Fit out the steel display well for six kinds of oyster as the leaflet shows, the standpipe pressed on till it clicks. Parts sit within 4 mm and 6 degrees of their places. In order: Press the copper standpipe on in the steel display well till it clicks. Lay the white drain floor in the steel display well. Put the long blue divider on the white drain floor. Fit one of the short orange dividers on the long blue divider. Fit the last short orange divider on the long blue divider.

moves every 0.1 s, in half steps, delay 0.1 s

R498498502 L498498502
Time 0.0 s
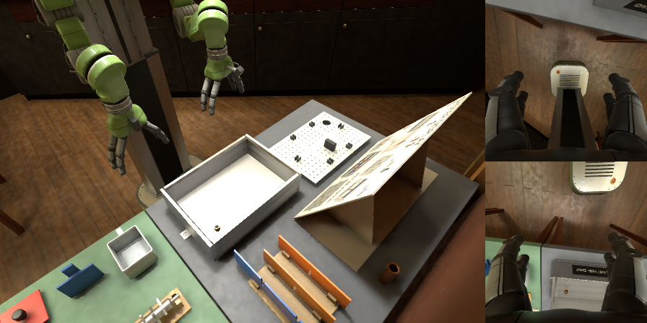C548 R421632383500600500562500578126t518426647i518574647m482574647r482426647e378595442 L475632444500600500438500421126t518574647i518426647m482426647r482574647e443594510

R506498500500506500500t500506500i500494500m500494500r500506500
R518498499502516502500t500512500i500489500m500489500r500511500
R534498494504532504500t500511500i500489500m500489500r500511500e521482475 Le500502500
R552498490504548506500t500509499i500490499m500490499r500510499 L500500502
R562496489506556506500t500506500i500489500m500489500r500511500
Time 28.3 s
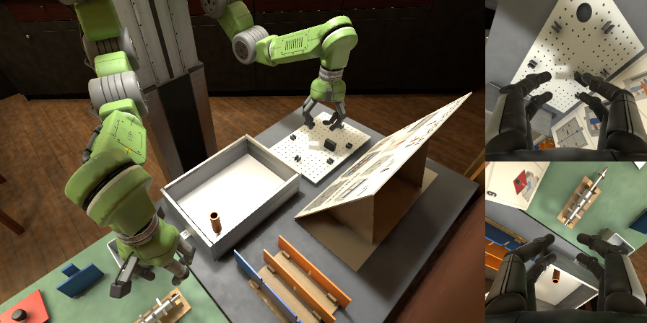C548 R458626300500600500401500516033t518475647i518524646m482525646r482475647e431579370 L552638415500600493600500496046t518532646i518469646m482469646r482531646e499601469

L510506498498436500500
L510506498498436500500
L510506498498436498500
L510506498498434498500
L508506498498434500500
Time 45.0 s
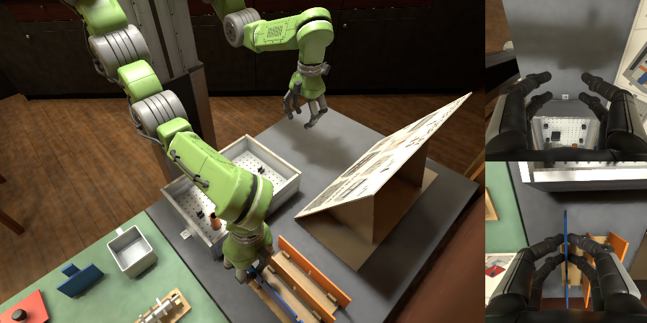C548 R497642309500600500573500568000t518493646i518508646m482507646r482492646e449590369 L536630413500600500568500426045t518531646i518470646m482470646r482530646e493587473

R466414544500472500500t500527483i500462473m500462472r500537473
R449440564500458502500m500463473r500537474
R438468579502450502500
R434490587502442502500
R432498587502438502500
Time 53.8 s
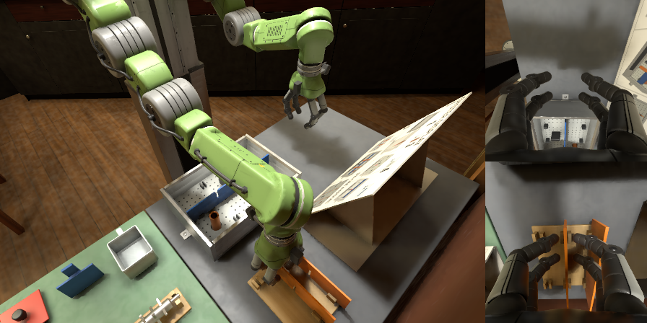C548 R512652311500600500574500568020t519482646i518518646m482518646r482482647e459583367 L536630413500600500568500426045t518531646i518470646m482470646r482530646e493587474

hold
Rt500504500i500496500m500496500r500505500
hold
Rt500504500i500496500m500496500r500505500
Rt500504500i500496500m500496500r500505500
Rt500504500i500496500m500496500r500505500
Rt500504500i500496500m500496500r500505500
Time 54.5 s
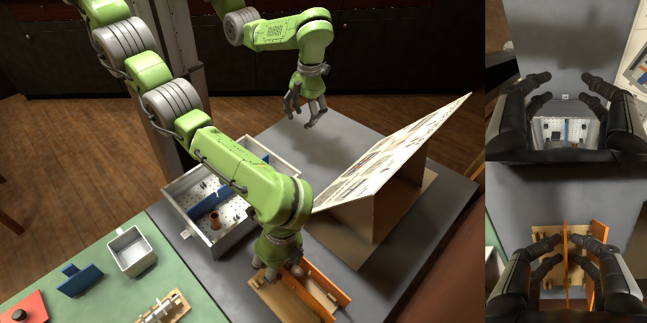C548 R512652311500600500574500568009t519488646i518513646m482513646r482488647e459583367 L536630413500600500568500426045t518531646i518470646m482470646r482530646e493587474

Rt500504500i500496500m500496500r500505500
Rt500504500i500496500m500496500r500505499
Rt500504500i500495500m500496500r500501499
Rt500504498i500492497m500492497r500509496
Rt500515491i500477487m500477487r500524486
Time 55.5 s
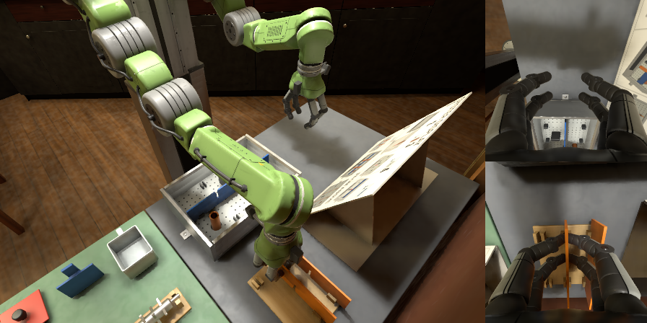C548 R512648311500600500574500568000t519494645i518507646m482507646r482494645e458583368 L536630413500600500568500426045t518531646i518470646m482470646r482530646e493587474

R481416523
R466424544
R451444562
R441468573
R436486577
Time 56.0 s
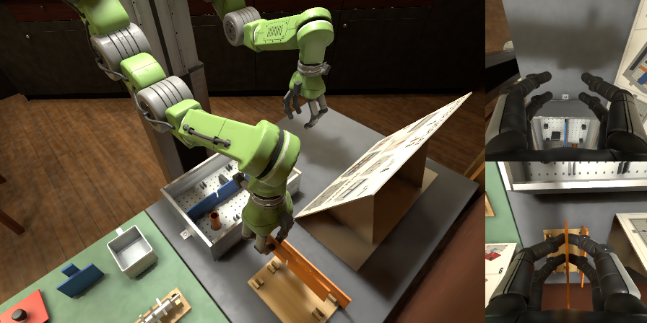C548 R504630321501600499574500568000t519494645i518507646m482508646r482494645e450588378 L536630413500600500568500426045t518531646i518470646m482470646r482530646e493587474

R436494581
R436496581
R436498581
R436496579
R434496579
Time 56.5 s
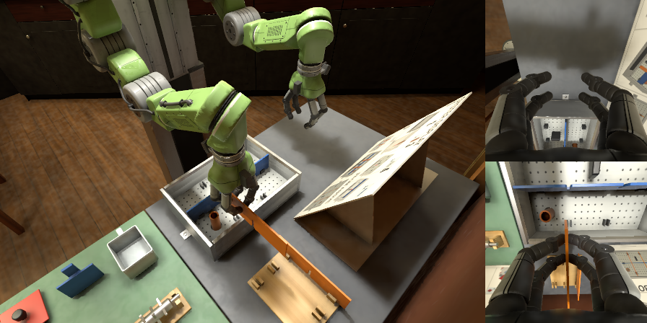C548 R486629342501600499574500568000t519494645i518507646m482508646r482494645e433593396 L536630413500600500568500426045t518531646i518470646m482470646r482530646e493587473

R434496581r500536475
R436498579
R441498573
R449500562
R464508546
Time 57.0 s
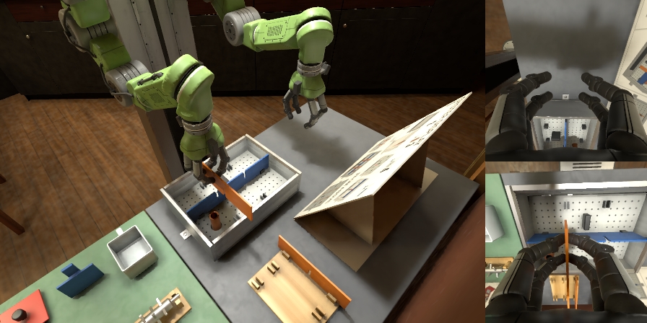C548 R470628362501600499574500568000t519494645i518507646m482507645r482494645e416594412 L536630413500600500568500426045t518531646i518470646m482470646r482530646e493587473

R479516525
R492516510
R498510504
hold
hold
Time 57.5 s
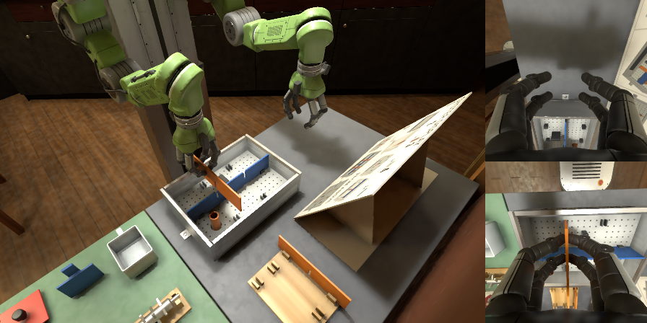C548 R466631366500600500574500568000t519494645i518507646m482507645r482494645e413595415 L536630413500600500568500426045t518531646i518470646m482470646r482530646e493587473

hold
hold
R496502500502500498500
R496506500504500496500
R496516500e496506504
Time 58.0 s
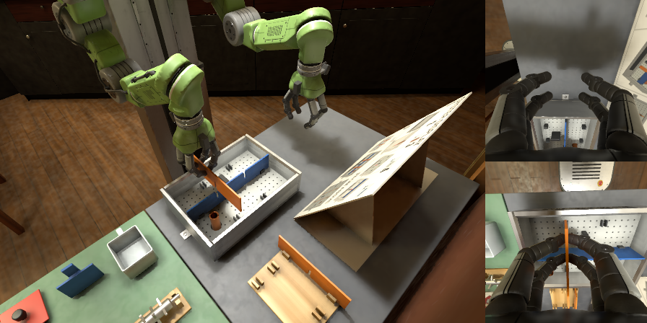C548 R466631366501600501574499568000t519494645i518507646m482507645r482494645e413596415 L536630413500600500568500426045t518531646i518470646m482470646r482530646e493587473

R498526500e494506506
R498530502e494508506
R498530502e494508506
R498530502500502498500e494510506 Le500498500
R498528502e494510506 Le500496500
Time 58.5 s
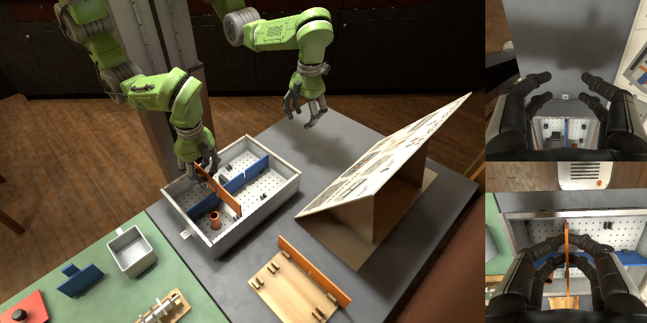C548 R466639366501600502574498568000t519494645i518507646m482507645r482494645e412598417 L536630413500600500568500426045t518531646i518470646m482470646r482530646e493587473

R500526502
R500526502t500524485i500464474m500464474r500536476
R498524502
R498520502
R498512502
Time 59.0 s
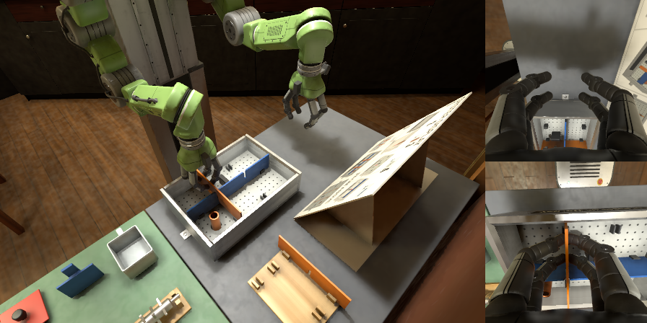C548 R466646366502600502574497567000t519494645i518507646m482507645r482494646e411601417 L536630413500600500568500426045t518531646i518470646m482470646r482530646e493587473

hold
hold
Rt500513493i500480489m500480489r500520490
R498500500t501500500i500499500m500499500r500501500
R498498500t500499500i500501500m500501500r500499500
R498498502t500499500i500501500m500501500r500499500
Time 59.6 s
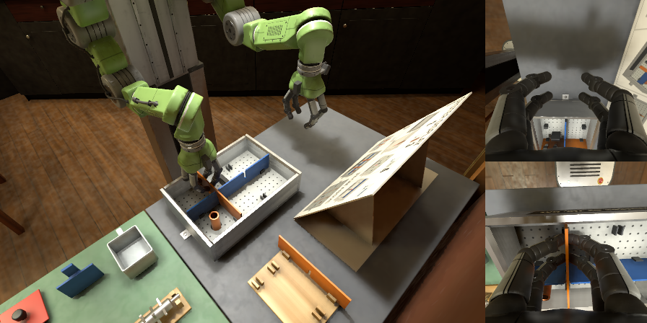C548 R466646366502600502574497567000t519493646i518509646m482509646r482493646e411601417 L536630413500600500568500426045t518531646i518470646m482470646r482530646e493587473

R498496502t500499499i500501499m500501499r500499499
R498492502t500498499i500502499m500502499r500498499
R500478500t500491500i500508500m500508500r500490500
R504462498t500491501
R523446481t500494501m500505501
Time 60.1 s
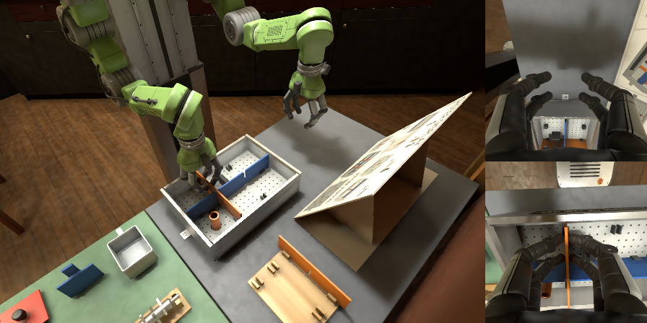C548 R466643366502600502574497567012t519486645i518514646m482515646r482487646e412599417 L536630413500600500568500426045t518531646i518470646m482470646r482530646e493587473

R544442464e546462454
R564462447498498502500e561468441 Le502502498
R575486436e571484433
R579500432e575492430
R579500430
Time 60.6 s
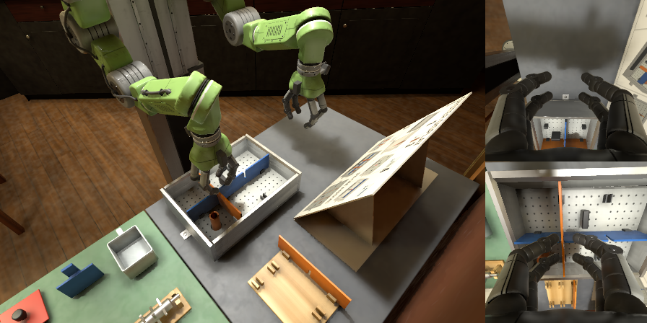C548 R481634354501600502574498568020t519482646i518518646m482518646r482482646e429593401 L536630413500600500568500426045t518531646i518470646m482470646r482530646e493587473

R579500430
R579498432
R579500432496500498500
R581502432
R581500432
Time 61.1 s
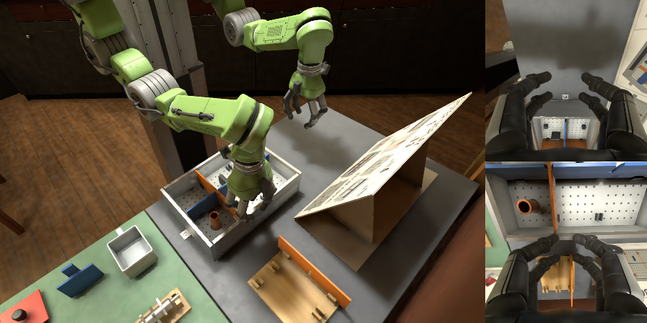C548 R503635335500600501574499568020t519482646i518518646m482518646r482482646e449587383 L536630413500600500568500426045t518531646i518470646m482470646r482530646e493587474

R577502434498500498500
R566512445
R550522458496500498500
R527526477
R508524492
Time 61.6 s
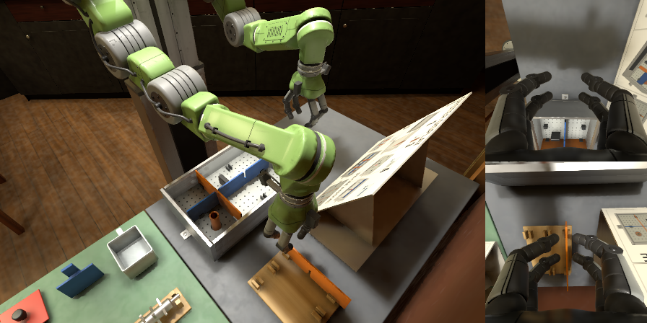C548 R520638320499600501573500568020t519482646i518518646m482518646r482482646e463578371 L537630413500600500568500426045t518531646i518470646m482470646r482530646e493587474

R498516500
hold
hold
hold
hold
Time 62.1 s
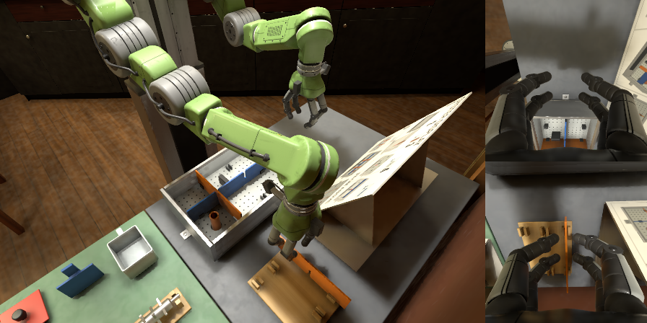C548 R521641320500600500573500568020t519482646i518518646m482518646r482482646e463579371 L536630413500600500568500426045t518531646i518470646m482470646r482530646e493587474

hold
hold
hold
hold
R496512500
R496526500
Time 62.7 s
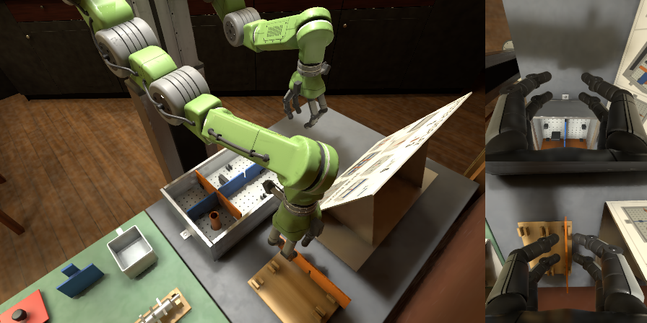C548 R521642319500600500573500568020t519482646i518518646m482518646r482482646e463580371 L536630413500600500568500426045t518531646i518470646m482470646r482530646e493587474

R498536502
R500540502
R498534502
R498520502
R498508502
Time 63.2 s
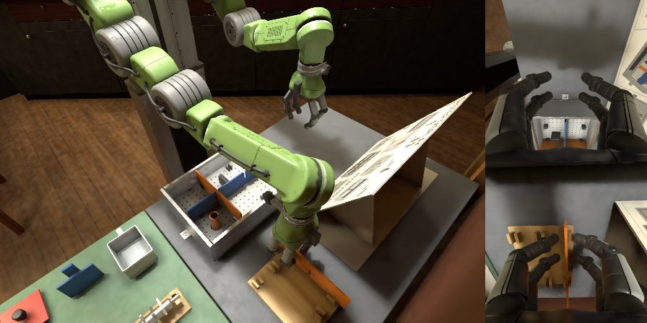C548 R521651319500600500573500568020t519482646i518518646m482518646r482482646e463581371 L536630413500600500568500426045t518531646i518470646m482470646r482530646e493587474

R498502502
hold
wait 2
Rt500504500i500496500m500495500r500504500
hold
Rt500504500i500496500m500495500r500504500
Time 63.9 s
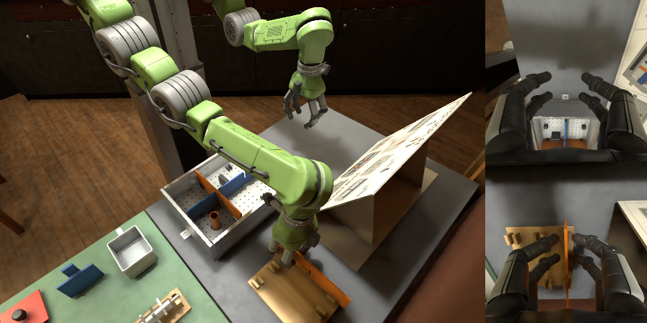C548 R521652320500600500573500568016t519485646i518516646m482516647r482483646e463581371 L536630413500600500568500426045t518531646i518470646m482470646r482530646e493587474

Rt500504500i500496500m500495500r500505500
Ri500496500m500495500
Rt500504500i500496500m500495500r500505500
Rt500504500i500496500m500495500r500505500
Rt500504500i500496500m500495500r500505500
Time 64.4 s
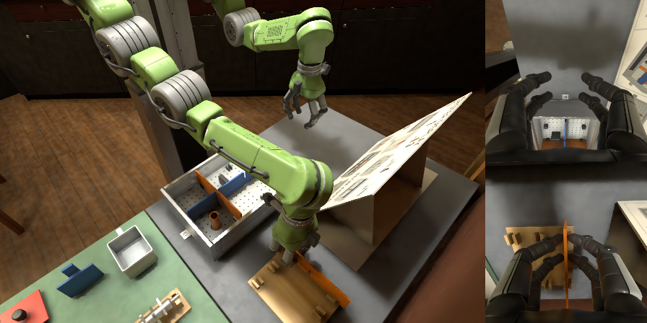C548 R521652320500600500573500568004t519490646i518511646m482509647r482490647e463581371 L536630413500600500568500426045t518531646i518470646m482470646r482530646e493587474

Rt500499500i500496500m500500499r500501500
Rt500501500i500499500m500497499r500502499
Rt500511495i500485493m500482491r500517492
Rt500522488i500472482m500468481r500531481
Rt500527482i500463473m500461471r500539472
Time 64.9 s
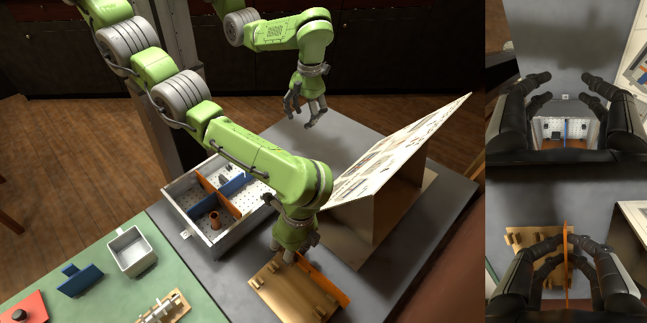C548 R521652320500600500573500568000t519492646i518507646m482507647r482492646e463581371 L536630413500600500568500426045t518531646i518470646m482470646r482530646e493587474

Rt500526483i500464474m500461472
R498488502i500465475r500537473
R498472502t499525484r500537474
R496448504
R492424508
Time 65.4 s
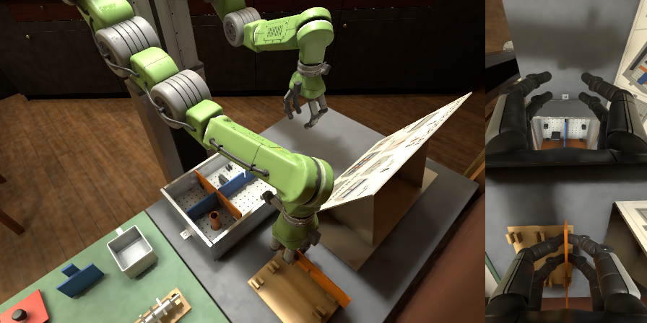C548 R521648320500600500573500568000t519494645i518507645m482506646r482493646e462581371 L536630413500600500568500426045t518531646i518470646m482470646r482530646e493587474

R483416525
R470424549
R459446570
R452470582
R448486589
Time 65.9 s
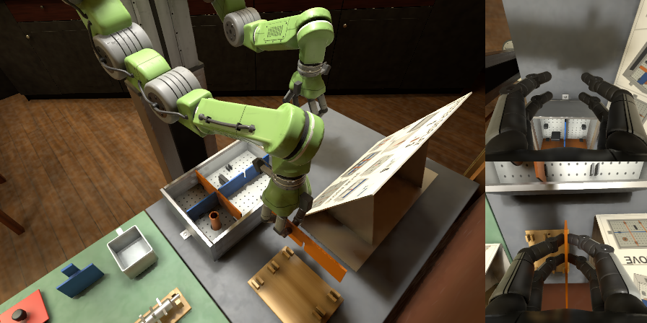C548 R514630331501600499573500568000t518494645i518507645m482506646r482493646e454585382 L536630413500600500568500426045t518531646i518470646m482470646r482530646e493587474

R448494590
R448496592
R446496591
R446496591
R448496590
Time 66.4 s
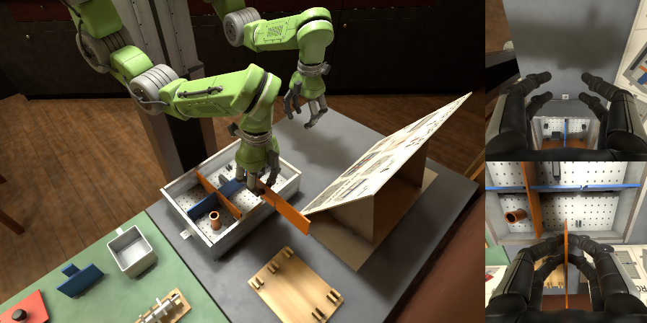C548 R500629355501600499574500568000t518494645i518507645m482506646r482493646e437591399 L536630413500600500568500426045t518531646i518470646m482470646r482530646e493587473

R448496590
R446496591
R452498582
R457500572
R470506551
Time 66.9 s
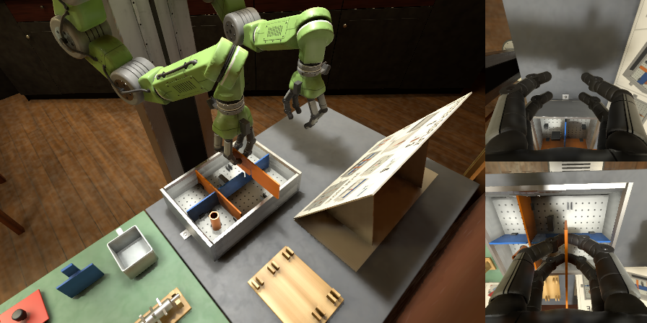C548 R487628377501600499574500568000t518494645i518507645m482506646r482493646e420592411 L536630413500600500568500426045t518531646i518470646m482470646r482530646e493587473

R483516529
R493518512
hold
hold
hold
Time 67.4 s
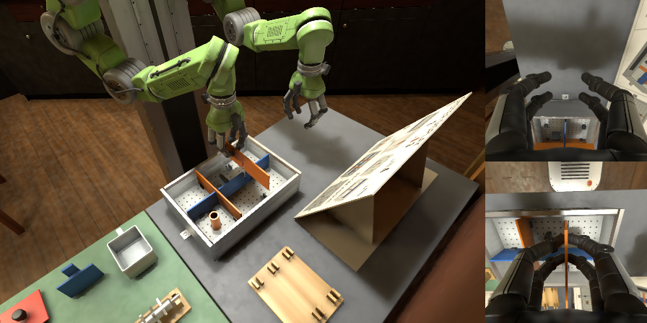C548 R484630383500600500573500568000t518494645i518507645m482506646r482493646e418594412 L537630413500600500568500426045t518531646i518470646m482470646r482530646e493587473

hold
hold
R498506502500500498500
R498512502502498496500
R498520502e492510504
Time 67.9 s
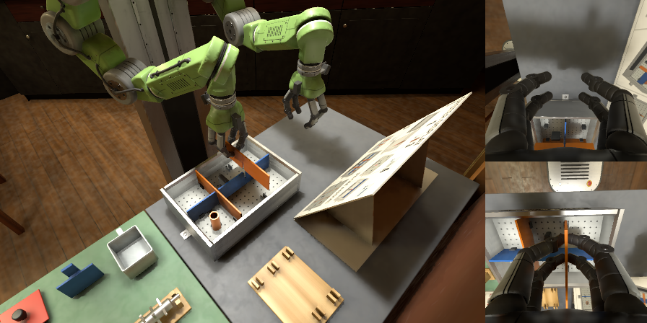C548 R484631383501600500573499568000t518494645i518507645m482506646r482493646e417596413 L536630413500600500568500426045t518531646i518470646m482470646r482530646e493587473

R498526502e490504504
R498530502e492504504
R498530502
R500530502
R500526500t501525485i499464475
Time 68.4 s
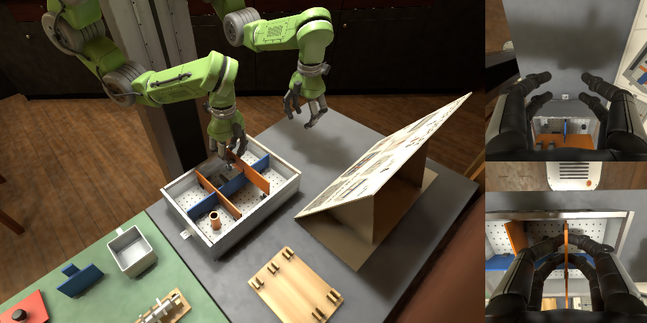C548 R484639383501600501573498568000t518494645i518507645m482506646r482493646e415598413 L536630413500600500568500426045t518531646i518470646m482470646r482530646e493587473

R498526500
R498524502
R498522502
R498520502
hold
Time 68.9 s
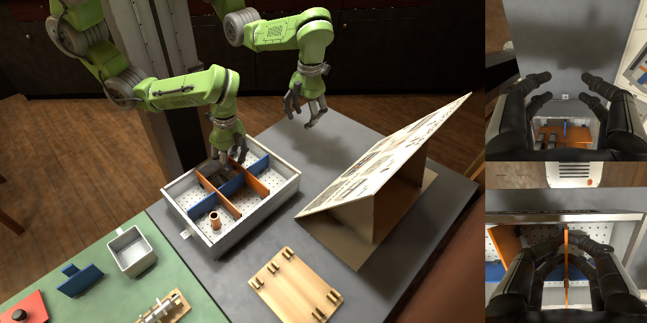C548 R484646383501600501573498568000t519494645i518507645m482506646r482493646e415601414 L536630413500600500568500426045t518531646i518470646m482470646r482530646e493587473

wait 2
Rt500513494i500480490m500479489r500521489
Rt500499500i500499500m500499500r500501500
R498500500i500501500m500501500r500499500
R498498500t500499500i500501500m500501500r500499500
R498496500t500499499i500501499m500501499r500499499
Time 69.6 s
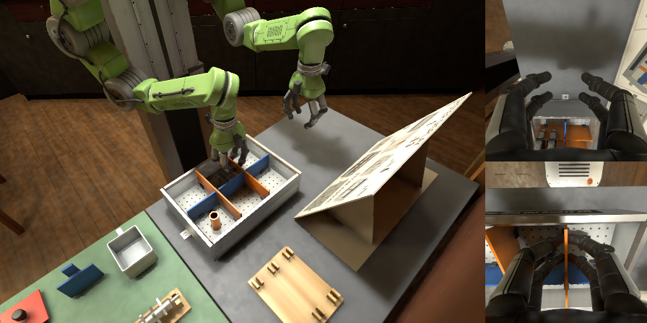C548 R484646383502600501573498568002t519491646i518509646m482508647r482491647e415601414 L536630413500600500568500426045t518531646i518470646m482470646r482530646e493587473

R498492502t500498499i500502499m500502499r500498499
R498482502t500491500i500509500m500511500r500491500
R496468500t500485501i500514501m500516500r500486500
R490446492t500482501i500518501m500518500r500482501
R479430485
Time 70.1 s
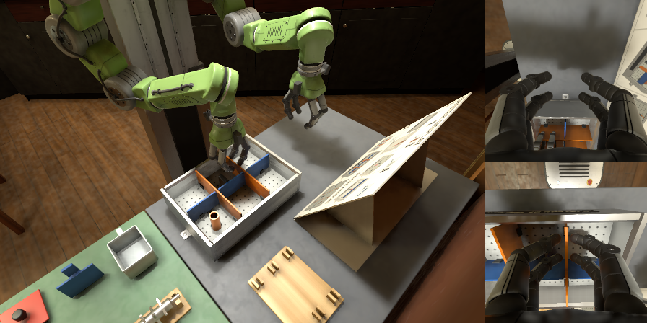C548 R483641383502600501573498569025t519479646i518520646m482520646r482480646e415598414 L536630413500600500568500426045t518531646i518470646m482470646r482530646e493587473

R469426473498500502500
R462430468
R463440470
R469452473500500504500
R477466481
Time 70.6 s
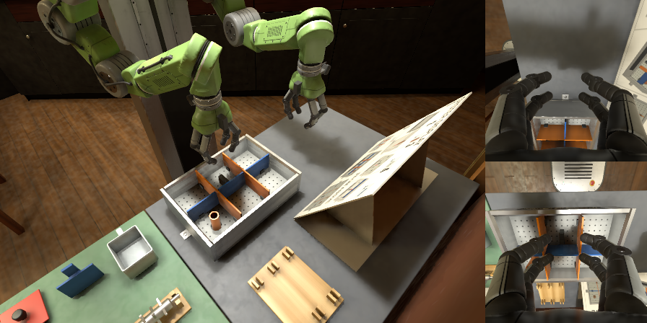C548 R475624375501600500573499569044t519470646i518530647m482530646r482470647e414586414 L536630413500600500568500426045t518531646i518470646m482470646r482530646e493587473

R485478489
R492490494
hold
hold
hold
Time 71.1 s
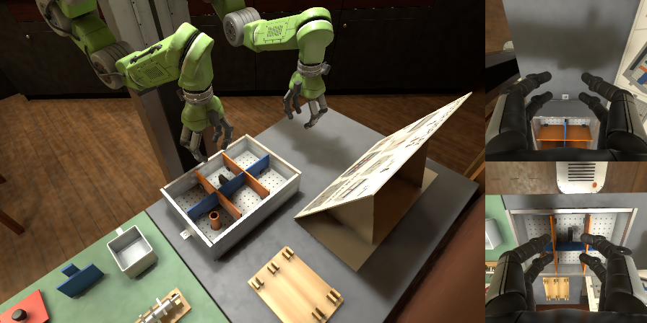C548 R473620373500600500573500569044t519470646i518530647m482530646r482470647e414584414 L536630413500600500568500426045t518531646i518470646m482470646r482530646e493587473

hold
hold
hold
hold
hold
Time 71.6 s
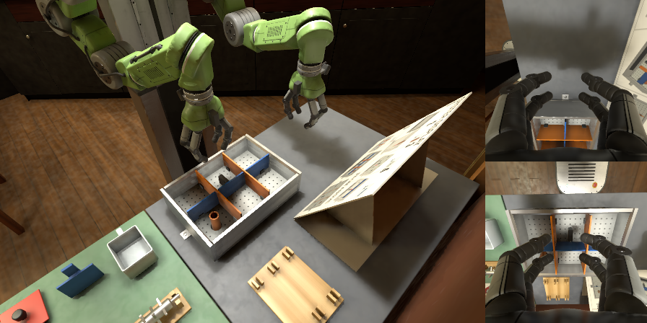C548 R473620373500600500573500569044t519470646i518530647m482530646r482470647e414584414 L536630413500600500568500426045t518531646i518470646m482470646r482530646e493587473

hold
hold
hold
hold
hold
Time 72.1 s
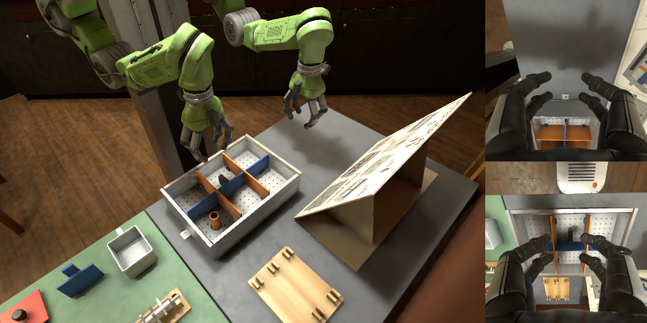C548 R473620373500600500573500569044t519470646i518530647m482530646r482470647e414584414 L536630413500600500568500426045t518531646i518470646m482470646r482530646e493587473

done
